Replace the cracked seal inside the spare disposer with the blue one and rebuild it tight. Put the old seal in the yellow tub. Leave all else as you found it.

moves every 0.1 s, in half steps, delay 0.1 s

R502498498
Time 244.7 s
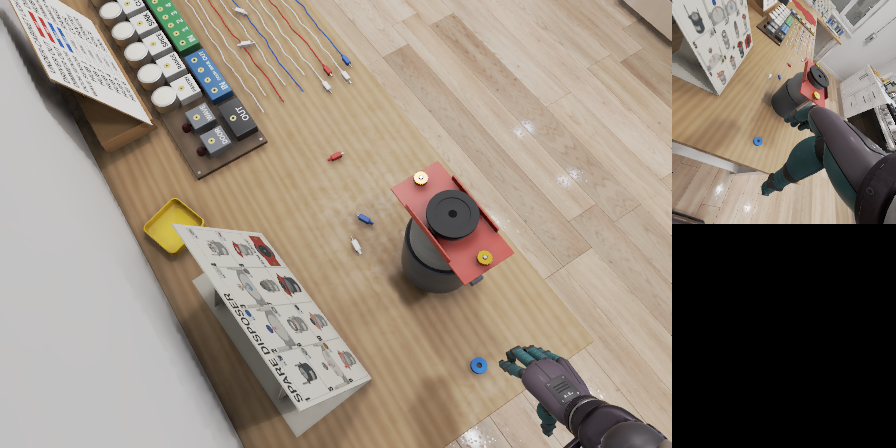C566 R566738278500600500457500590096t515488623i521606624m504606625r487607622l472604602e602614208

hold
Ri501500500r500489501l500498501
Ri502500500m501500500r500458494l502476507
Ri502500500m502500500r502437467l506446496
Rm502500500r503451448l507440468
Rl505463455
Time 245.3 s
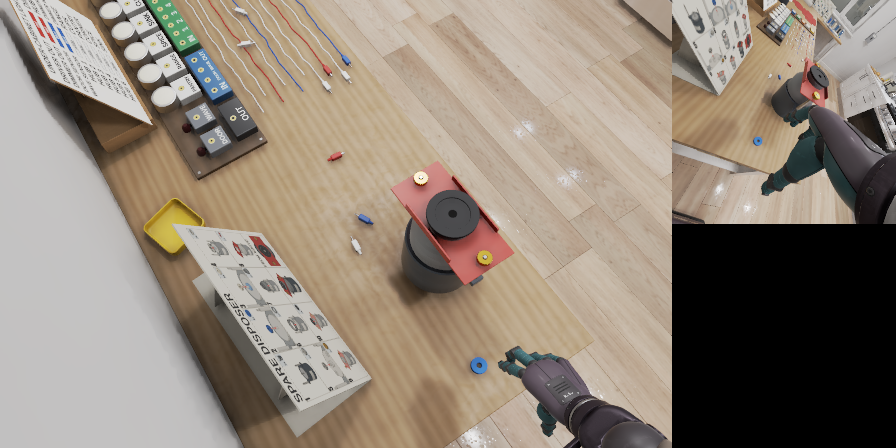C566 R566738278500600500457500590096t515488623i523605624m505606625r489549601l476561605e602614208

Rl501490466
Rl500500486
Rr500500498l500502495
R502496502r500501496l500501497
R501486512500502498500
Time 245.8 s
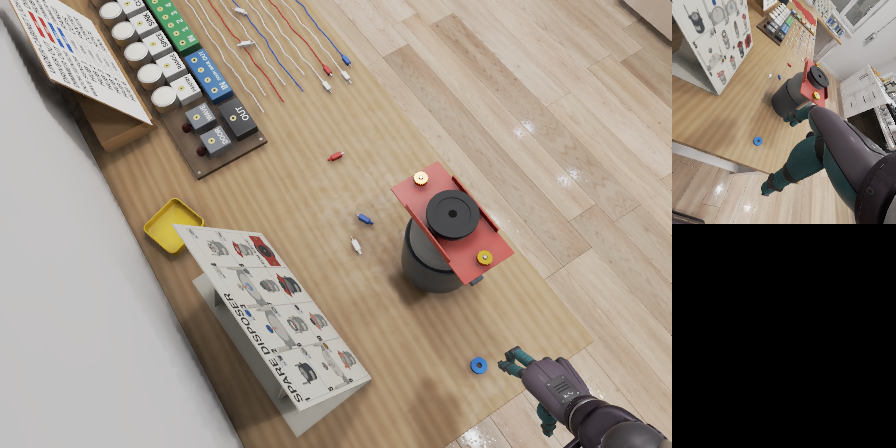C566 R566738278500600500457500590096t515488623i523606624m506606625r490540569l479539561e602614208

R500466528502506496500r500500498
R496438548503512494500r500500499
R494408564505518492500
R490374571505524490500
R486342571505526492500e487486445
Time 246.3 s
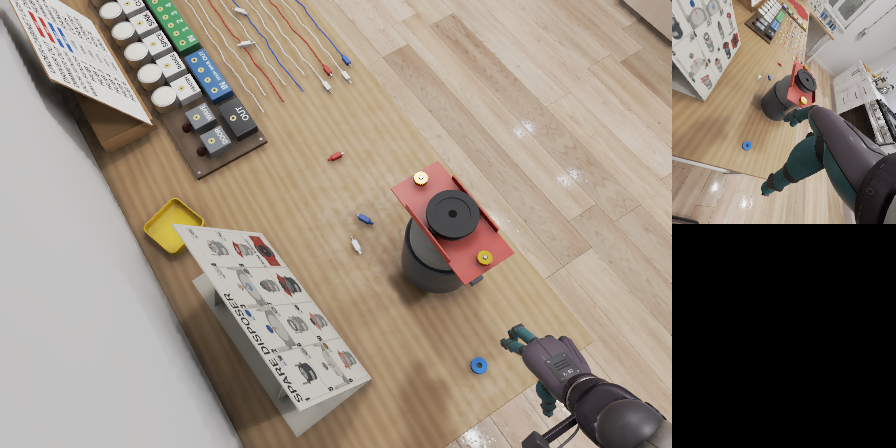C566 R566727287504600501464500593096t515488623i523606624m506606625r490540566l478539560e602613205

R481316561504530496500e489484441
R480298542504530500500e495486439
R482290523502530504500e503486442
R486296501499526506500e509488449
R489314485497524508500e510490457
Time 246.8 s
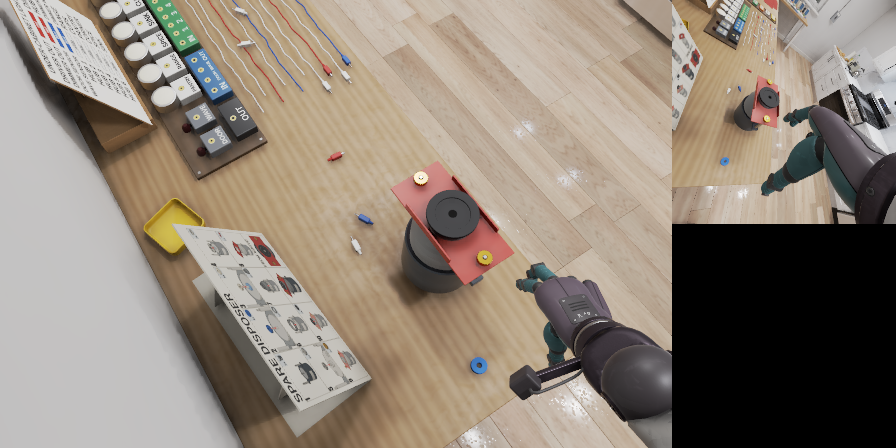C566 R562689297505600503484498599096t515488623i523606624m506606625r490540566l478539560e600610193

R494344475497518508500e511492465
R498380476497514508500e508494475
R502420480497508506500
R503456488
R503482494498502502500
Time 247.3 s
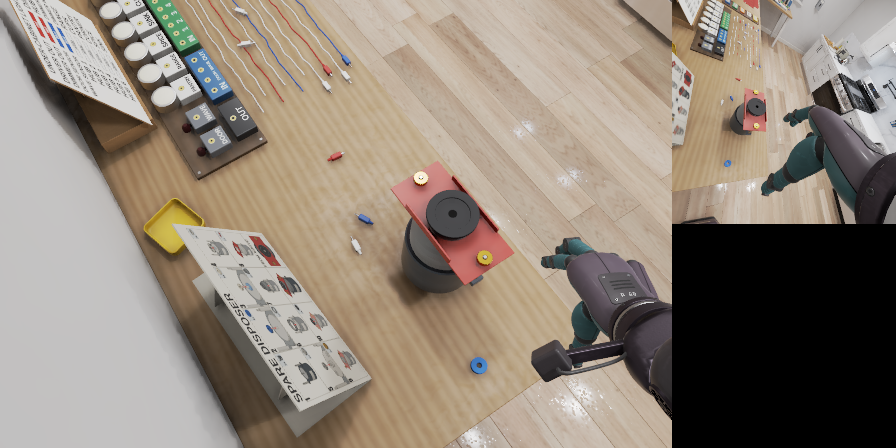C566 R560662293500600501495499600096t515488623i523606624m506606625r490540566l478539560e603608186

hold
R504498498
hold
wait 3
R506498497
hold
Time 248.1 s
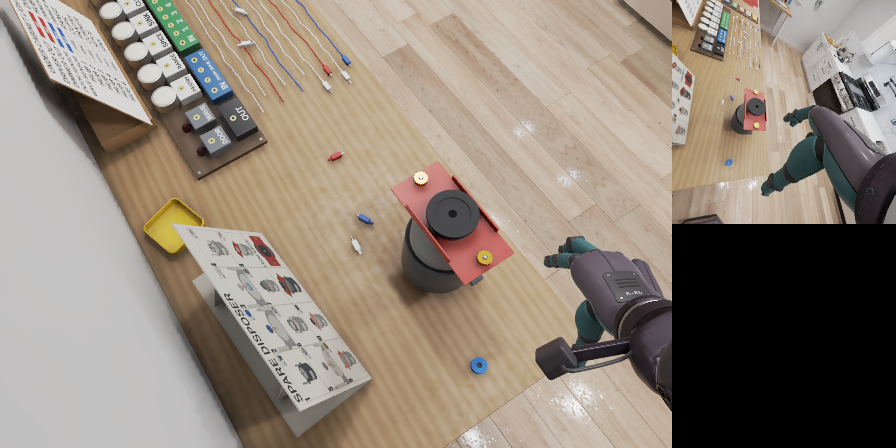C566 R560660293500600500496500600096t515488623i523606624m506606625r490540566l478539560e603608186

hold
hold
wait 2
B500497502
B501493505
B501489508
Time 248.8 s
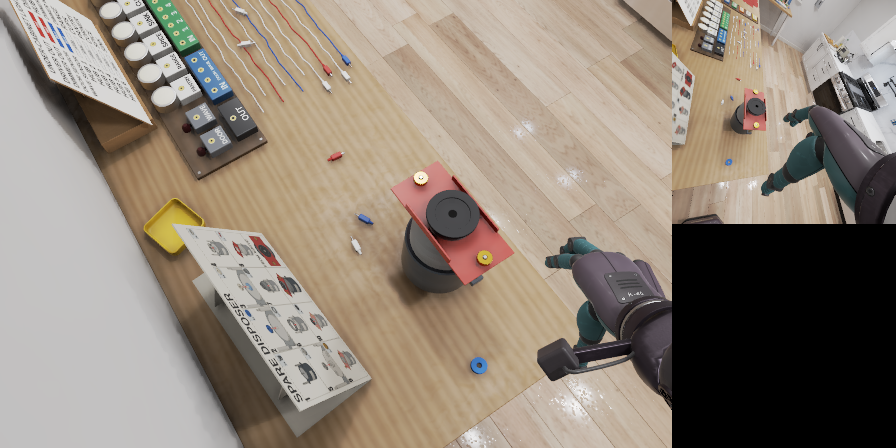C566 R560660293500600500496500600096t515488623i523606624m506606625r490540566l478539560e604608186

B501485511
B502481514
B502478517
B503474520
B503470523
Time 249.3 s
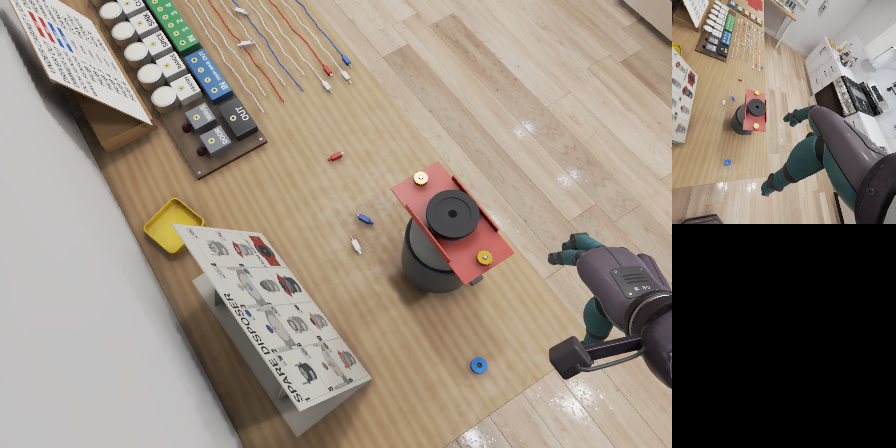C566 R562660294500600500491500600096t515488623i523606624m506606625r490540566l478539560e610608189

B504466526
B504463528
B504460530
B505457533
R504498498 B506453536
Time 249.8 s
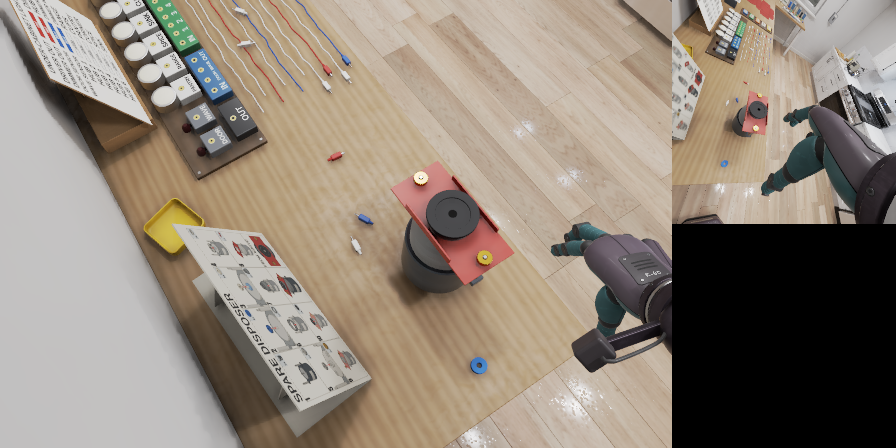C566 R565660297500600500481500598096t515488623i523606624m506606625r490540566l478539560e623608198

B506450538
B506447540
B507444542
B507442544
B507440546
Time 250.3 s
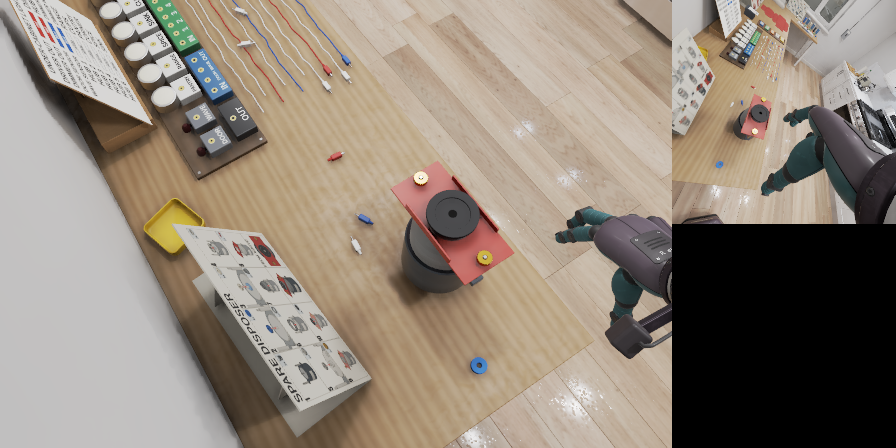C566 R569660303500600500467500594096t515488623i523606624m506606625r490540566l478539560e641608212

B508437548
B509434550
B509433551
B509431552
B509430554
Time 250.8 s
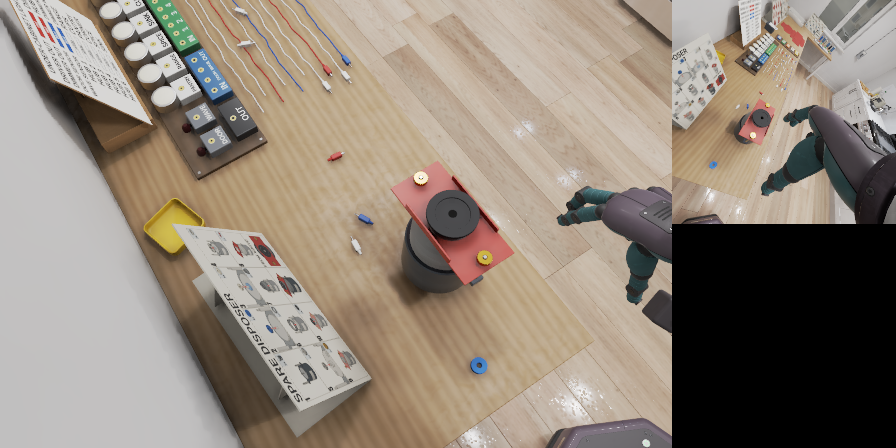C566 R573660310500600500451500587096t515488623i523606624m506606625r490540566l478539560e660608234

B510428555
B510427556
B510426556
B510426557
B510425557
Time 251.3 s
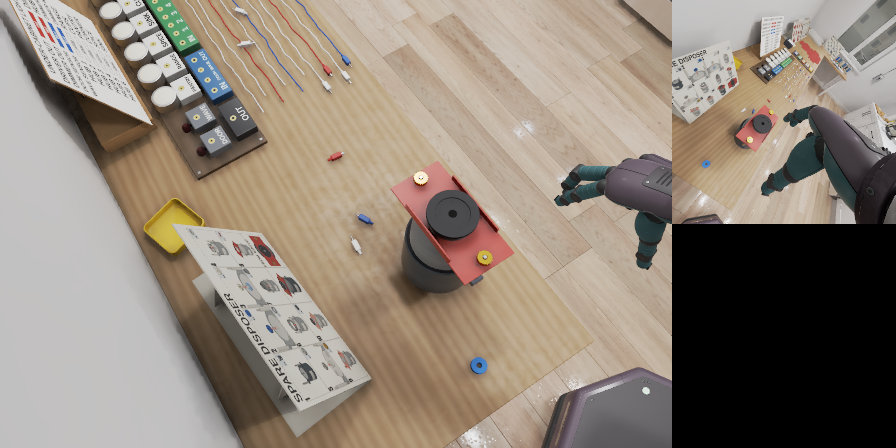C566 R575660319500600500434500575096t515488623i523606624m506606625r490540566l478539560e676608263

B511424558
B511424558
B510424558
B510424558
B510425557
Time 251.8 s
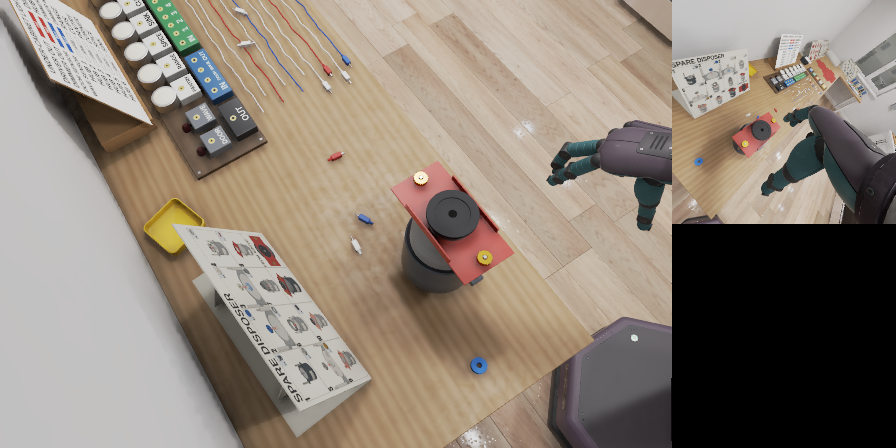C566 R575660329500600500419500559096t515488623i523606624m506606625r490540566l478539560e686608296

B510426557
B510426556
B510427556
B510428554
B509430553
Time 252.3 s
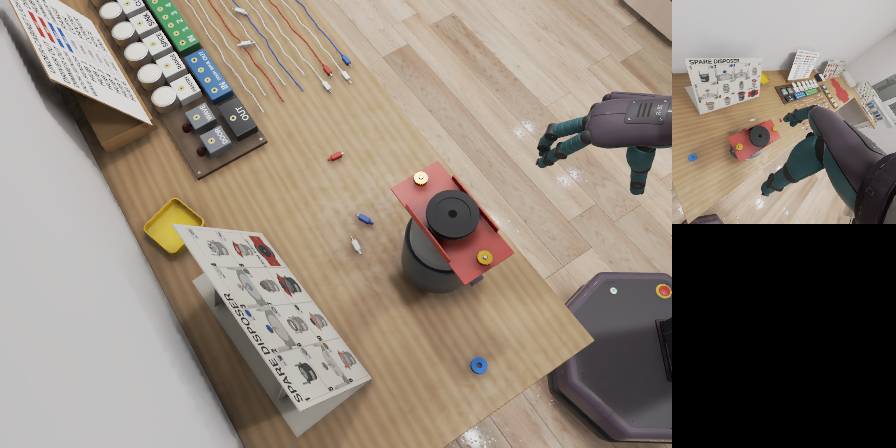C566 R574660338500600500408500540096t515488623i523606624m506606625r490540566l478539560e689608330

B509432552
B509434551
B508435550
B508437548
B508440546
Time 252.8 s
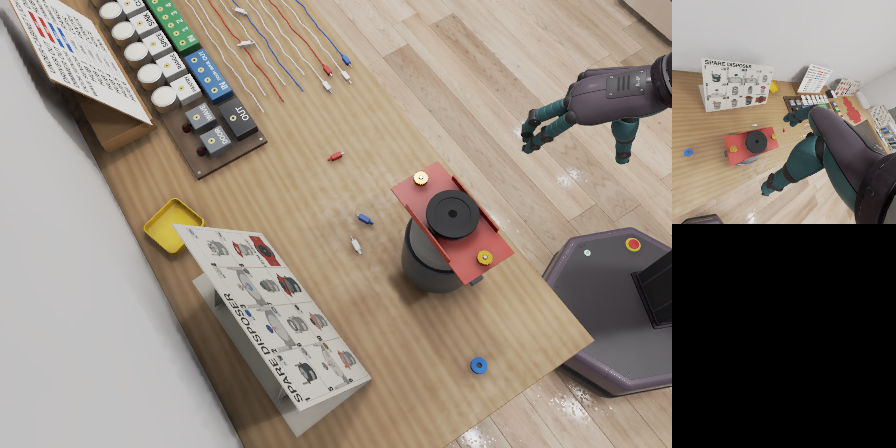C566 R571660346500600500402500521096t515488623i523606624m506606625r490540566l478539560e685608361

B507442544
B506445542
B506448539
B506451537
B506454535
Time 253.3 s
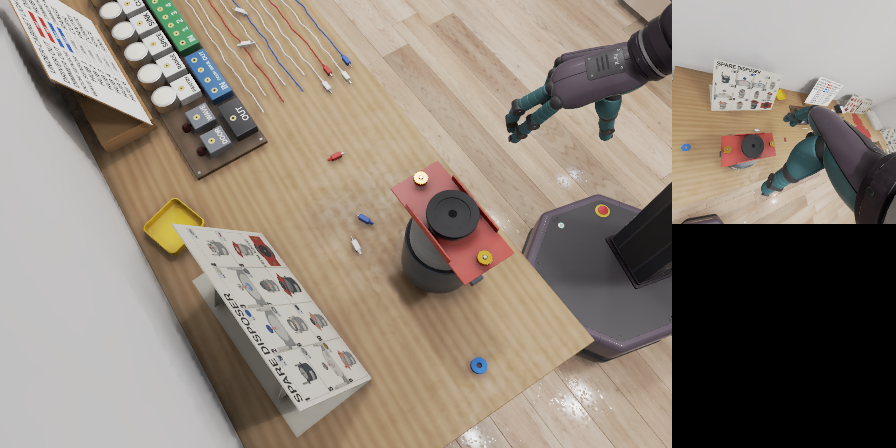C566 R567660353500600500400500505096t515488623i523606624m506606625r490540566l478539560e678608385

B505457533
B504460530
B504463528
B504467525
B503471522
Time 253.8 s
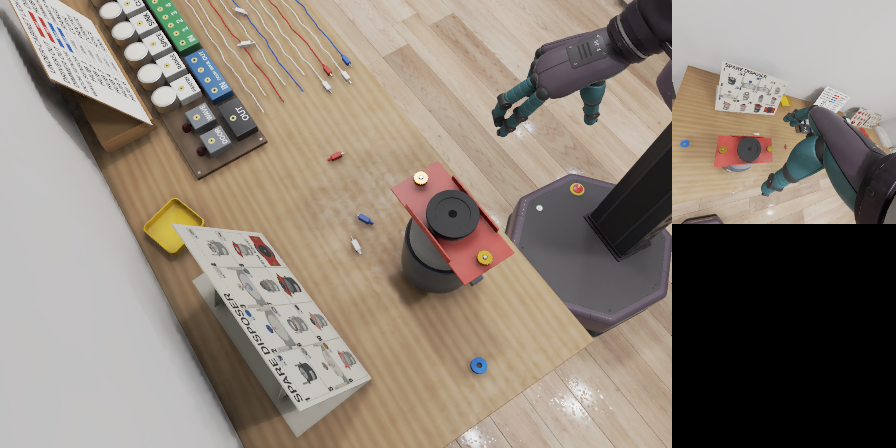C566 R563660357500600500400500493096t515488623i523606624m506606625r490540566l478539560e669608403

B502475519
B502479517
B502482514
B501486510
B501490507
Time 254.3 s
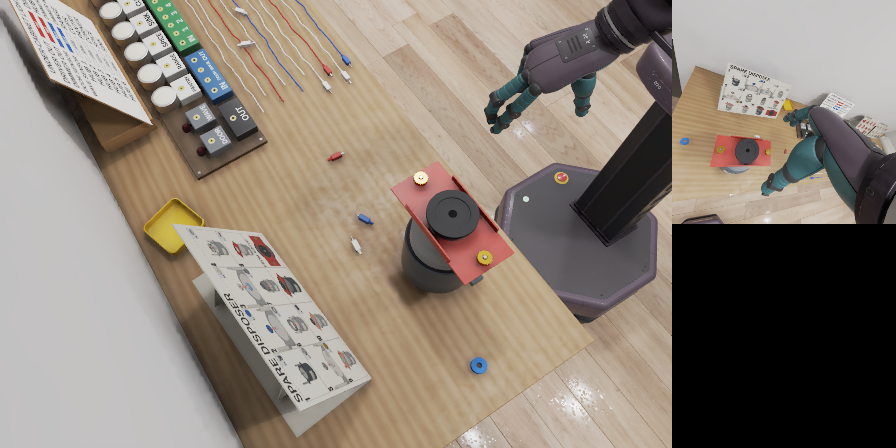C566 R561660359500600500401500486096t515488623i523606624m506606625r490540566l478539560e664608412

B500494505
hold
hold
hold
hold
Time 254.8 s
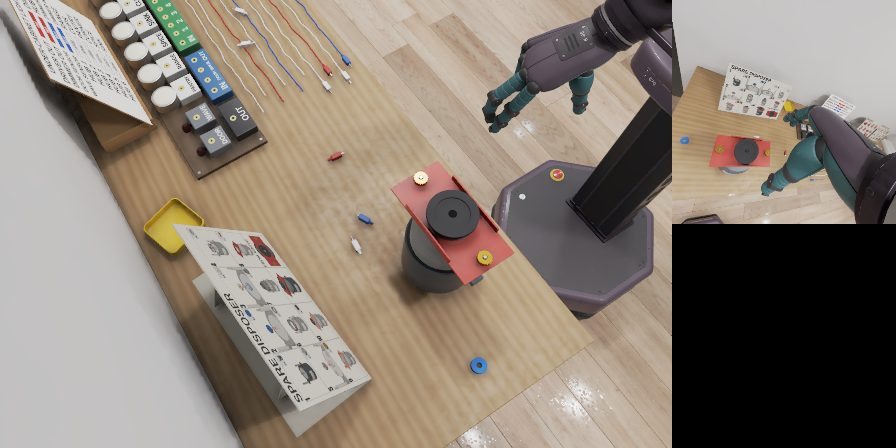C566 R561660360500600500401500485096t515488623i523606624m506606625r490540566l478539560e663608414

hold
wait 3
R502504504
R502514504e500516500
R502526504e500530500
R502540502e500544500
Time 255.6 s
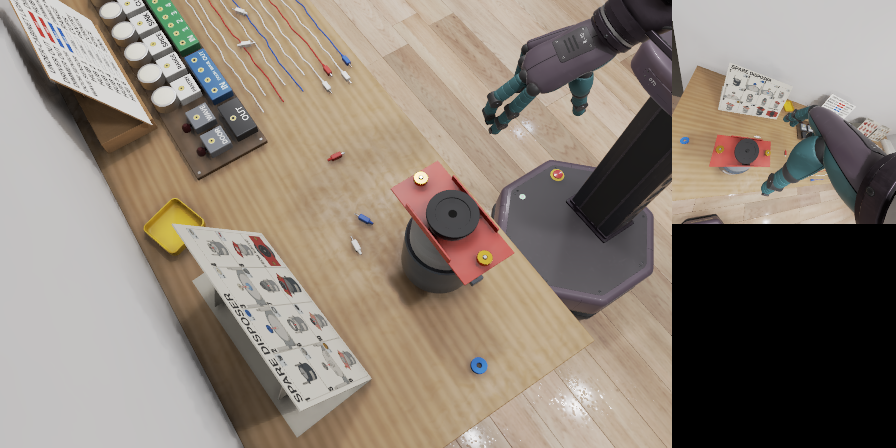C566 R561661360500600500401500485096t515488623i523606624m506606625r490540566l478539560e663608414

R502550502e500550500
R502560502e500554500
R502564504e500556500
R502560504e500556500
R502556504e500556500
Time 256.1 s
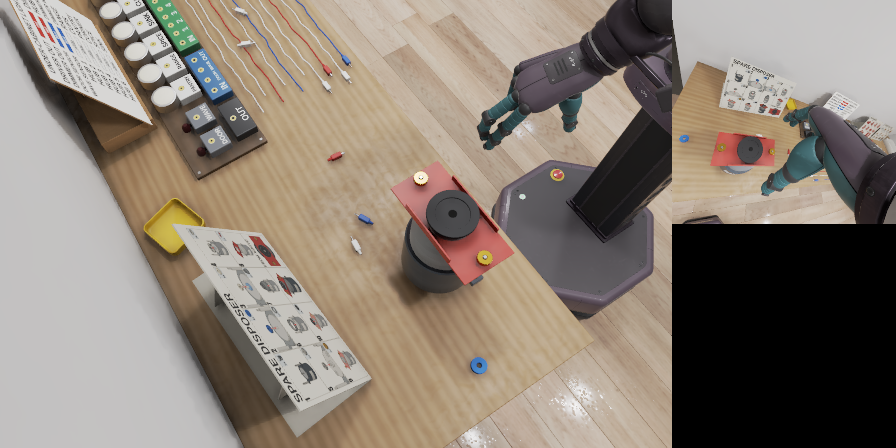C566 R561672359500600500401500485096t515488623i523606624m506606625r490540566l478539560e663618414

R502554504e500556500
R502554504e500556500
R502556504e500556500
R502556504e500556500
R502554502e500556500
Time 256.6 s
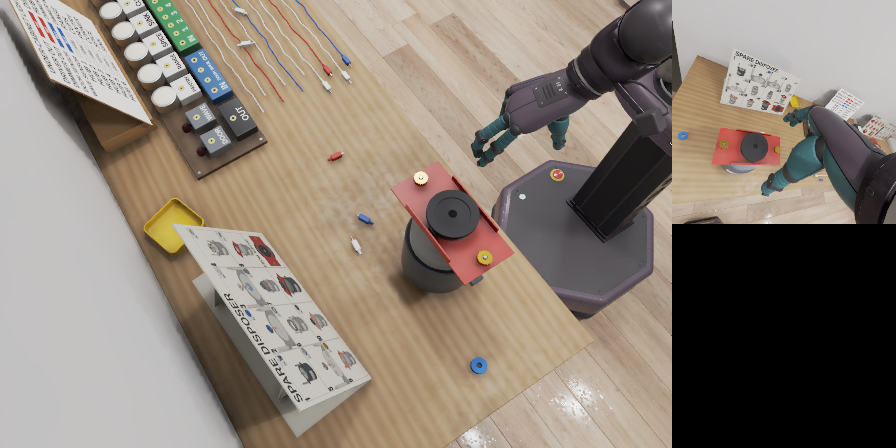C566 R561684360500600500401500485096t515488623i523606624m506606625r490540566l478539560e663630414

R502554502e500556500
R502554502e500556500
R500556504e500556500
R500554504e500556500
R502554504e500556500
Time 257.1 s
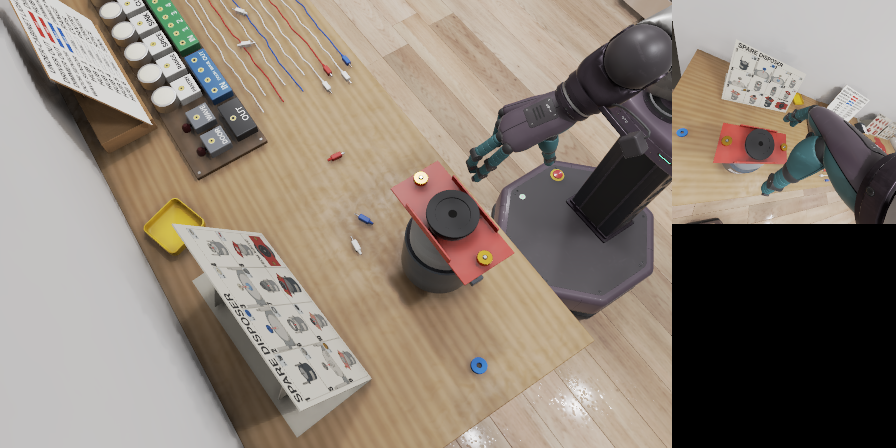C566 R561695360500600500401500485096t515488623i523606624m506606625r490540566l478539560e663641414

R502554502e500556500
R502552502e500556500
R502552502e500556500
R502554504e500556500
R502554504e500556500
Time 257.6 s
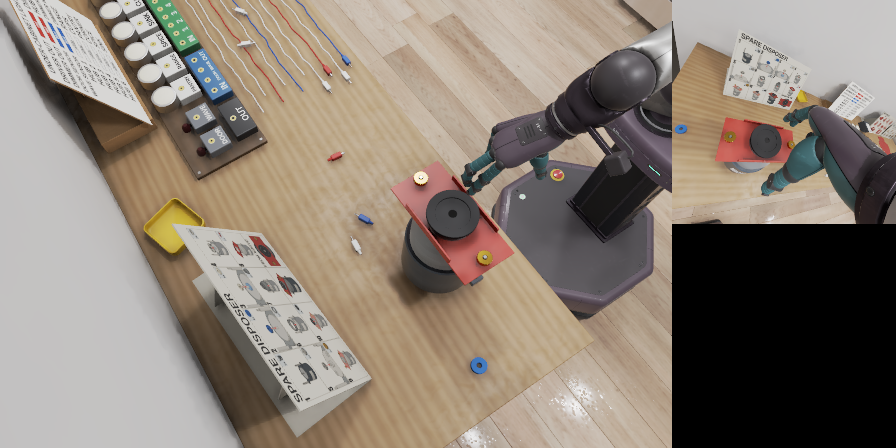C566 R561707360500600500401500485096t515488623i523606624m506606625r490540566l478539560e663653414

R502550504e500556500
R502540502e500556500
R502528502e500542500
hold
hold
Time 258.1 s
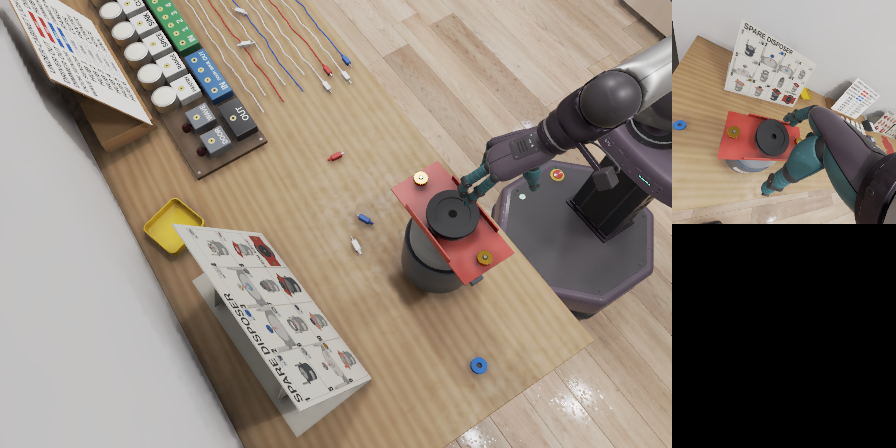C566 R561717360500600500401500485096t515488623i523606624m506606625r490540566l478539560e663664414

hold
hold
R486514505500510500500
R469526507500522500500
R457536508500534500500
R453540508500544500500
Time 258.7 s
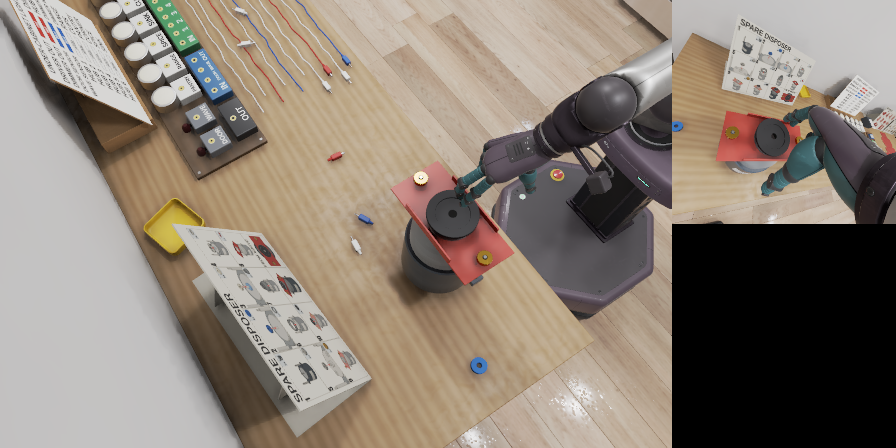C566 R559719360500600500401500489096t515488623i523606624m506606625r490540566l478539560e662665412

R453540508500548500500
R455542508500550502500
R457546508500550502500
R461550509500548502500
R469550507500542500500
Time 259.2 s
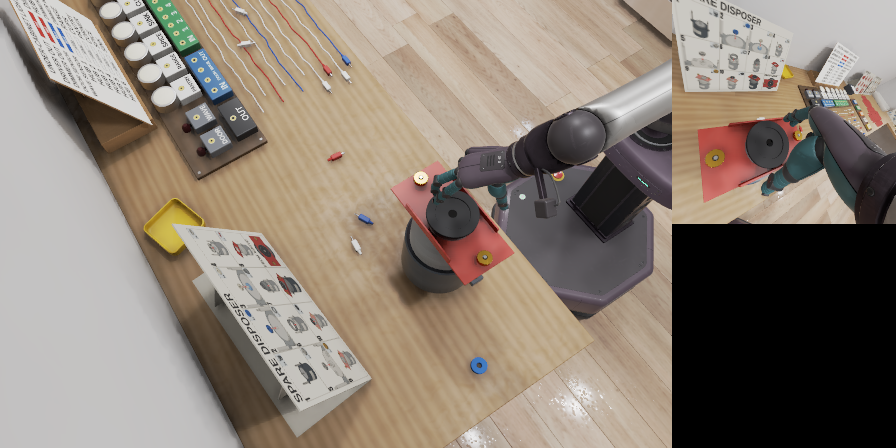C566 R549728361500600500402500522096t515488623i523606624m506606625r490540566l478539560e655670399

R477550506500532500500
R488542505500520500500
R496534504
R500528502
R502526502
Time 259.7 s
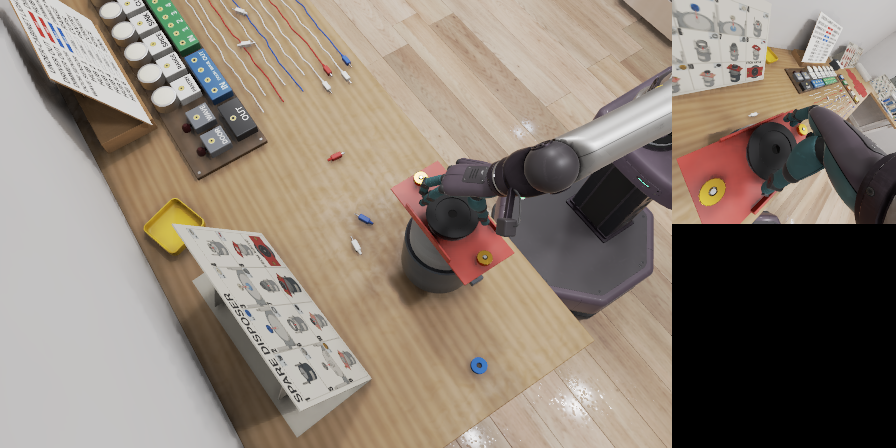C566 R545737362500600500409500543096t515488623i523606624m506606625r490540566l478539560e651675390

hold
hold
R500502504
hold
hold
hold
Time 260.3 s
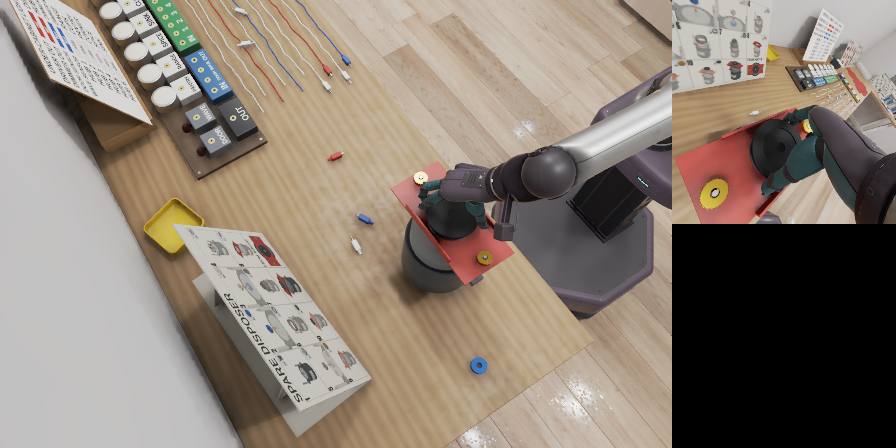C566 R545741362500600500410500543096t515488623i523606624m506606625r490540566l478539560e651676390

R500498502t500505501i500493501m500495500
R500498500i500492501
Rt500506501i500493501m500495500
Rt500502501i500500501m500495500
Rm500495500
Rt500508502i500495501m500499500l501500499
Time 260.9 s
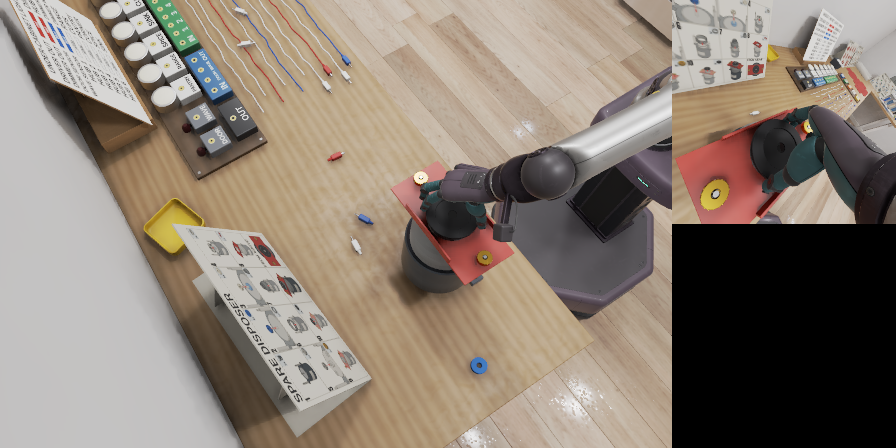C566 R545741361500600500410500543096t515490623i523601625m506601625r490540566l478539560e651676389

Rt500516503i500490501m500496501r500500497l501500498
Rt500522503i500488501m500493501l501500497
Rt501522503m500491501r500500497
R500496504i499489502r500500497l501500497
R500490502i499488502r500500497
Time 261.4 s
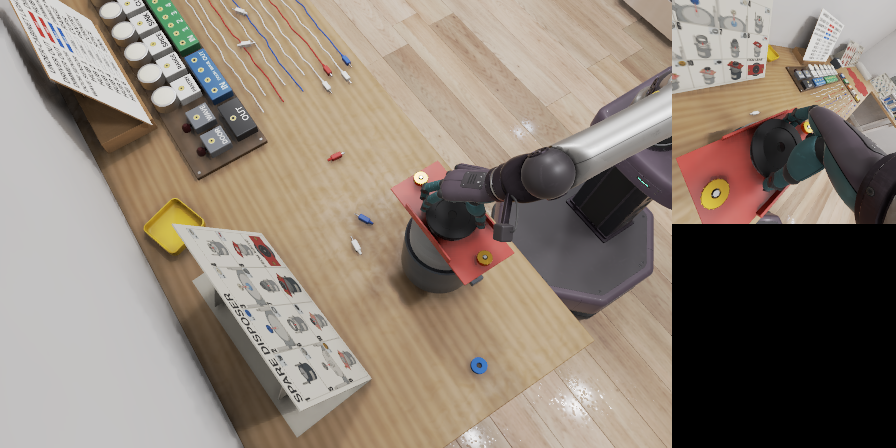C566 R545741361500600500410500543093t515492624i524600625m506601626r490540563l479539557e651676389

R502480502m500491500r500500497l500500498
R502468500r500500497l500500498
R500458496500498500500
R496458476500494500500r500501497l500501498
R492464453500490500500
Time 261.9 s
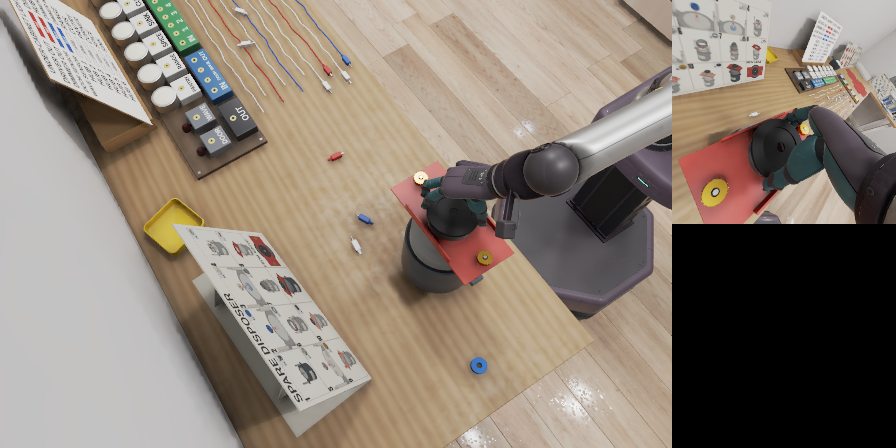C566 R545736361500600500409500542093t515493624i524600625m506600625r491540559l479539554e651676390

R489480421500486500500
R485492398500480500500r499501499l500501499
R482502380500474500500
R481508374498470500500
R481514372498468500500i498488502r500502499l500501499
